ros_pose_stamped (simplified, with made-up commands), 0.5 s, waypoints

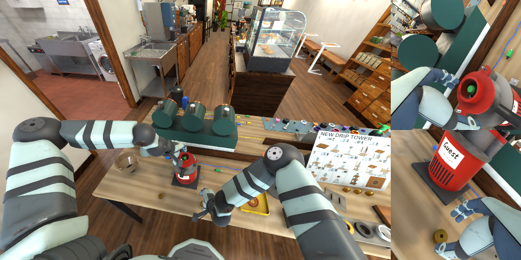R 351 16 850, -4 20 -98, 98 21 0, 49, tips 12 8 104, 20 70 105, 5 70 105, -8 34 55. L 467 149 1032, -3 -3 -100, -97 26 3, 68, tips 13 1 104, 20 -79 106, 5 -80 105, -8 -34 55. Base. Head 10 45. Camera 135 16 1564, 69 12 -71, 17 -98 0
right_pose: {position: {x: 0.3512, y: 0.0161, z: 0.8498}, orientation: {x: -0.624, y: -0.774, z: -0.067, w: 0.081}}
right_gripper: {position: 0.0493}
right_thumb: {thumb_x: 0.0124, thumb_y: 0.0084, thumb_z: 0.1044}
right_index: {index_x: 0.0204, index_y: 0.0703, index_z: 0.1053}
right_middle: {middle_x: 0.0054, middle_y: 0.0702, middle_z: 0.1050}
right_ring: {ring_x: -0.0084, ring_y: 0.0337, ring_z: 0.0551}
left_pose: {position: {x: 0.4673, y: 0.1494, z: 1.0321}, orientation: {x: 0.609, y: -0.793, z: 0.001, w: 0.021}}
left_gripper: {position: 0.0682}
left_thumb: {thumb_x: 0.0130, thumb_y: 0.0011, thumb_z: 0.1043}
left_index: {index_x: 0.0197, index_y: -0.0795, index_z: 0.1055}
left_middle: {middle_x: 0.0053, middle_y: -0.0799, middle_z: 0.1054}
left_ring: {ring_x: -0.0085, ring_y: -0.0339, ring_z: 0.0549}
base: {forward: 0.0000, left: 0.0000, turn_left: 0.000}
head: {pan: 0.176, tilt: 0.784}

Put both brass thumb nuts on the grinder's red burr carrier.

right_pose: {position: {x: 0.3514, y: 0.0158, z: 0.8499}, orientation: {x: -0.624, y: -0.774, z: -0.067, w: 0.081}}
right_gripper: {position: 0.0494}
right_thumb: {thumb_x: 0.0125, thumb_y: 0.0079, thumb_z: 0.1044}
right_index: {index_x: 0.0204, index_y: 0.0705, index_z: 0.1053}
right_middle: {middle_x: 0.0053, middle_y: 0.0703, middle_z: 0.1049}
right_ring: {ring_x: -0.0084, ring_y: 0.0337, ring_z: 0.0548}
left_pose: {position: {x: 0.4267, y: 0.1812, z: 1.0329}, orientation: {x: 0.464, y: -0.884, z: 0.016, w: 0.050}}
left_gripper: {position: 0.0680}
left_thumb: {thumb_x: 0.0130, thumb_y: 0.0010, thumb_z: 0.1043}
left_index: {index_x: 0.0196, index_y: -0.0793, index_z: 0.1055}
left_middle: {middle_x: 0.0054, middle_y: -0.0792, middle_z: 0.1054}
left_ring: {ring_x: -0.0085, ring_y: -0.0336, ring_z: 0.0543}
base: {forward: -0.0001, left: 0.0001, turn_left: 0.000}
